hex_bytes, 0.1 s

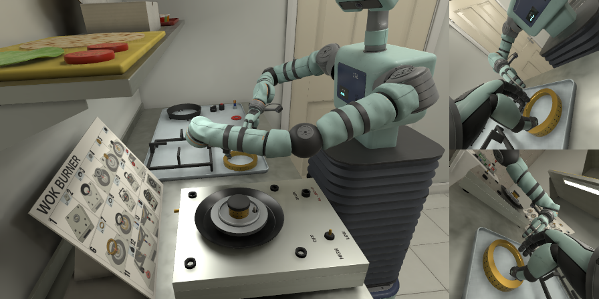R 72 455 947, -19 94 -28, -50 -34 -80, 31, tips 12 18 105, 20 60 105, 6 61 106. L 9 456 848, 18 94 29, -51 34 -79, 30, tips 12 -18 104, 20 -60 106, 6 -61 105. Base. Camera 537, -2 47 88, 100 4 0

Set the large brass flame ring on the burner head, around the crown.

7E97F28027FB80C8049E08008008008008008008008008007E87F68098008008009F78008008008008008008008008008037FA7FF
